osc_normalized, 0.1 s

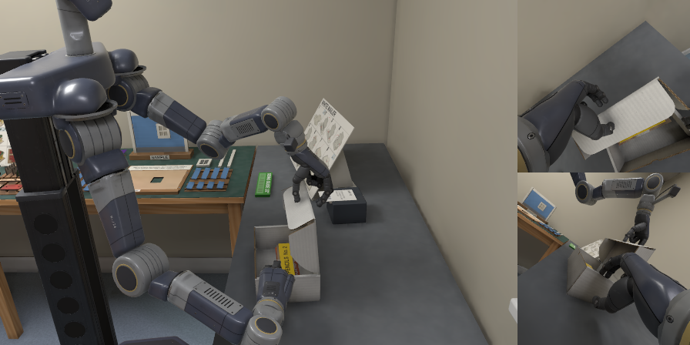R 447 -263 66, 21 69 -69, 18 67 72, 47, tips 15 16 124, 23 78 125, 6 78 125, -10 41 66, -21 39 59. L 560 -113 219, -21 1 -98, -98 7 21, 41, tips 15 -19 124, 23 -75 125, 6 -75 125, -10 -40 65, -22 -39 59. Base. Camera 370 -1127 749, 6 91 -40, 100 -9 -5

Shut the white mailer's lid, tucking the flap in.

[0.000, 0.000, 0.000, 0.000, 0.000, 0.000, 0.33, 0.000, 0.000, 0.000, 0.000, 0.000, 0.000, 0.000, 0.000, 0.000, 0.000, 0.000, 0.000, 0.000, 0.000, 0.000, -0.055, 0.004, -0.018, -0.002, 0.029, 0.004, 0.27, 0.000, 0.000, 0.000, 0.000, 0.000, 0.000, 0.000, 0.000, 0.000, 0.000, 0.000, 0.000, 0.006, 0.000, -0.003, 0.000, 0.000, 0.000]
